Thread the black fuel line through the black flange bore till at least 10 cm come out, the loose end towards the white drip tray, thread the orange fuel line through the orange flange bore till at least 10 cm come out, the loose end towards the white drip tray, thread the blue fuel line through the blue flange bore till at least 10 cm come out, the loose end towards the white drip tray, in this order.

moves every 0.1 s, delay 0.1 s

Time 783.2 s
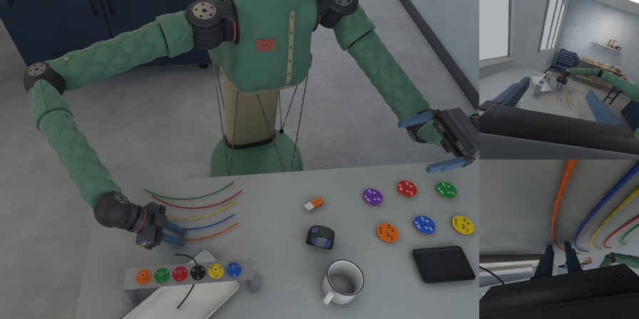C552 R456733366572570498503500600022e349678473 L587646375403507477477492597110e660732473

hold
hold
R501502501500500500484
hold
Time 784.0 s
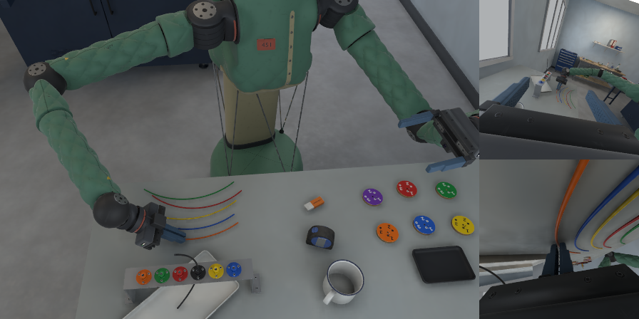C552 R456733366573569498503500600004e349679473 L587646375403507477477492597110e660732473

R501490501500499501500
R501478502500497501500
R502470502499493500497e506495489
R502470502499490500500
R503474502500487500500
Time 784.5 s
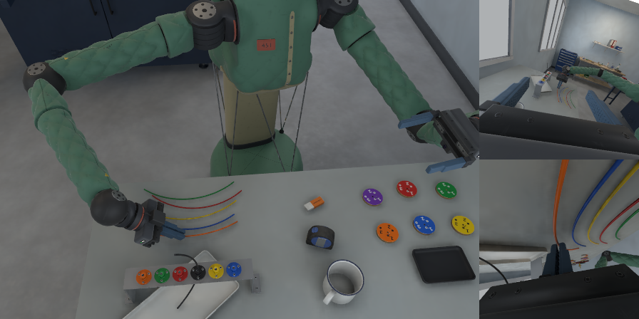C552 R456726366572569502498500600003e349677472 L587646375403507477477492597110e660732473

R504482503500486500500
R505487502500486500504
R504492502500487500500
R504495503500490500500
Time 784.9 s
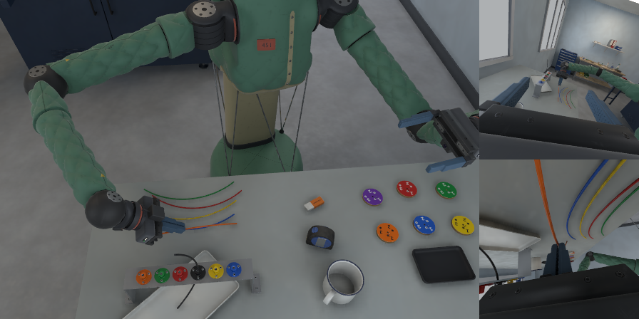C552 R458718366571569515479501598004e352677466 L587646375403507477477492597110e660732473

R503497503500494501500
R502497501500497501500
R501495499499498501500
R500490497498497501500
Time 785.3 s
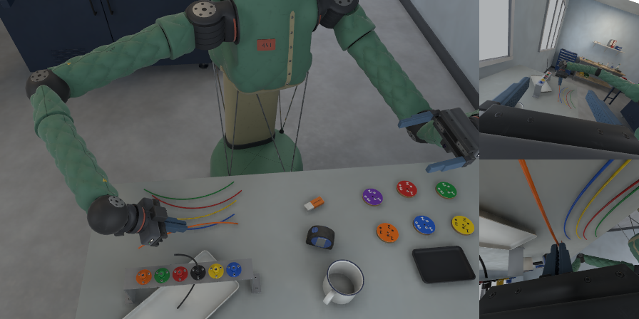C552 R459717366568570523468500595003e355677463 L587646375403507477477492597110e660732473

R499484495497496502500
R499475491496493503500
R500466487494490505500
R500460484492488506500e521489473
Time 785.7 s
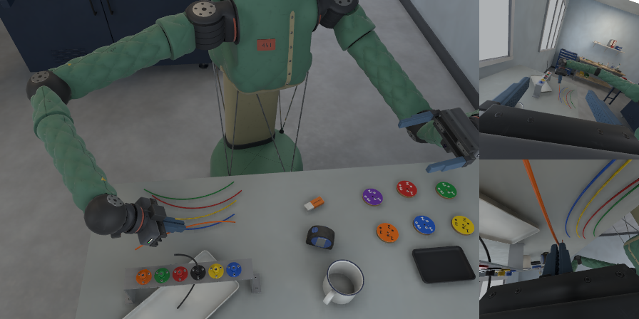C552 R458711364565572524462503592003e357676459 L587646375403507477477492597110e660732473

R500455483491487506500e523485471
R499453482490486507500e527484469
R499454482490485508500e528484470
R499456482490484508500e529483471
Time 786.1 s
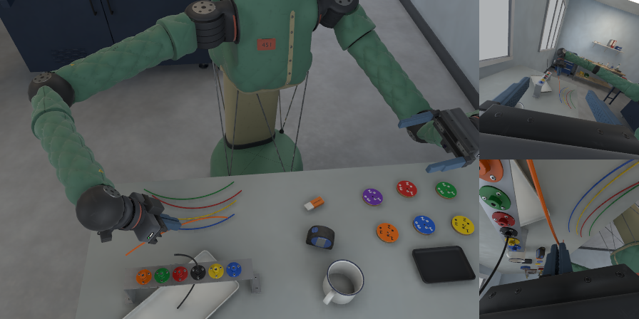C552 R457694356553581526445510583003e364670450 L587646375403507477477492597110e660732473

R498459482490484507500
R496464482490484507500
R494469482490485507500
R493473482489485508500
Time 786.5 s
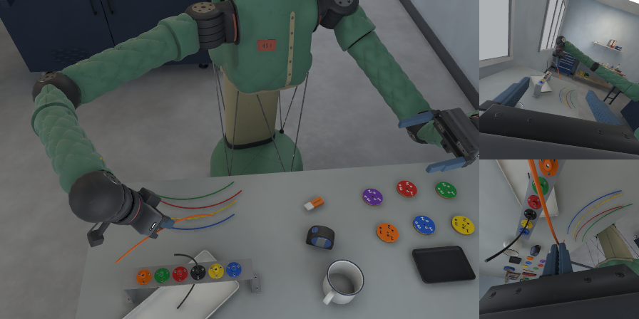C552 R456677347538589524426513566003e374662440 L587646375403507477477492597110e660732473

R491479482489485508500
R489482483489484508500
R489485483490484508500e518486488
R488488484490485507500e513481493
